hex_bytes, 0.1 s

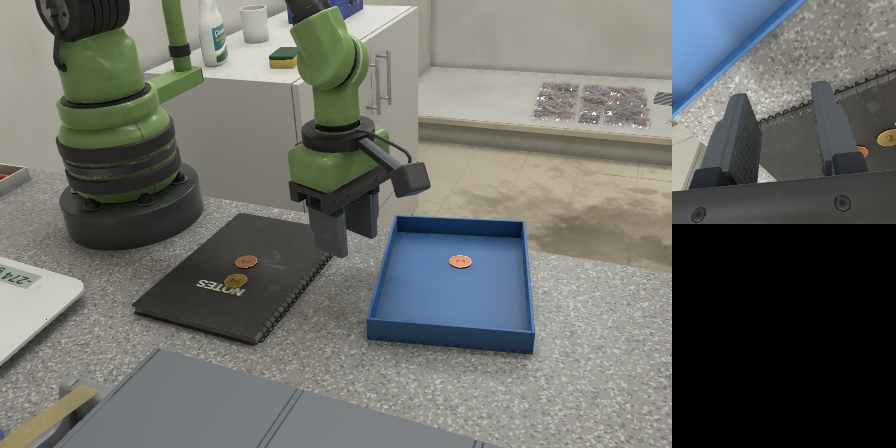R -11 326 557, 1 100 0, -67 1 -74, 36. Camera 387, -3 49 87, 100 7 0

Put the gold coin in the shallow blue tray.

7768D68088027FF8999D1
